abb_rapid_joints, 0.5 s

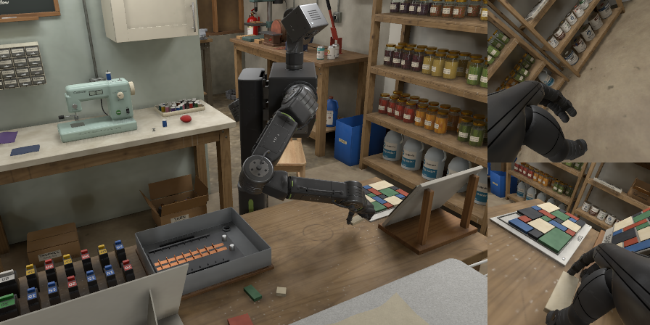R joints -50 50 26 122 94 -55 -40, 267 -306 58, -16 30 -94, 78 62 7, 35, tips 12 7 105, 13 71 105, 5 38 53, -9 35 47, -18 36 43. L joints -59 5 75 130 78 -69 -33, 99 490 127, 0 0 -100, -97 -23 0, 32, tips 13 -17 104, 20 -61 105, 5 -62 105, -9 -34 55, -18 -33 50. Torso joints 785. Base. Camera 56 -1605 837, -12 91 -41, 99 11 -3
T_ROB_R: MoveAbsJ [-49.7,50.0,25.7,121.6,94.2,-55.5,-40.1], vmax, fine, tool0;
T_ROB_R: g_MoveTo 34.9;
T_ROB_R: Set_thumb [12.5,7.0,104.7];
T_ROB_R: Set_index [12.7,71.1,105.5];
T_ROB_R: Set_middle [5.2,37.8,53.1];
T_ROB_R: Set_ring [-8.7,35.3,46.8];
T_ROB_R: Set_little [-18.4,35.6,42.6];
T_ROB_L: MoveAbsJ [-59.4,4.6,74.7,130.3,78.0,-69.2,-32.7], vmax, fine, tool0;
T_ROB_L: g_MoveTo 31.6;
T_ROB_L: Set_thumb [12.8,-17.4,104.4];
T_ROB_L: Set_index [20.1,-61.2,105.1];
T_ROB_L: Set_middle [5.5,-62.0,105.3];
T_ROB_L: Set_ring [-8.7,-34.3,55.0];
T_ROB_L: Set_little [-18.2,-33.1,50.1];
Set_torso [785.5];
Set_base [0.0,0.0,0.0];

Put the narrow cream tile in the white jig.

T_ROB_R: MoveAbsJ [-38.4,41.7,-1.1,136.2,58.1,-49.6,-11.7], vmax, fine, tool0;
T_ROB_R: g_MoveTo 19.5;
T_ROB_R: Set_thumb [13.7,20.5,103.8];
T_ROB_R: Set_index [13.6,58.3,104.6];
T_ROB_R: Set_middle [5.2,37.8,53.0];
T_ROB_R: Set_ring [-8.9,35.5,46.7];
T_ROB_R: Set_little [-18.1,35.7,42.5];
T_ROB_L: MoveAbsJ [-59.4,4.6,74.7,130.3,78.0,-69.1,-32.7], vmax, fine, tool0;
T_ROB_L: g_MoveTo 31.3;
T_ROB_L: Set_thumb [12.9,-17.3,104.4];
T_ROB_L: Set_index [20.1,-61.0,105.2];
T_ROB_L: Set_middle [5.5,-62.1,105.3];
T_ROB_L: Set_little [-18.0,-33.2,50.2];
Set_base [0.0,0.1,0.0];
